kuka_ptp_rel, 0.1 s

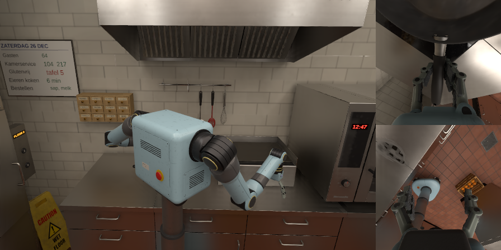R joints 29 0 86 0 -115 0, 516 -241 199, 0 0 -100, 0 -100 0, 104. L joints -21 59 98 -141 82 -3, 263 599 109, -10 32 -94, -26 -92 -28, 22. Torso joints 702. Camera -564 -697 963, 65 69 -33, 73 -69 1

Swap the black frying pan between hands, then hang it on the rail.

L: PTP_REL {A1 0.14, A2 -0.55, A3 0.99, A4 0.67, A5 1.56, A6 3.52}
L: GRIP(11.6)
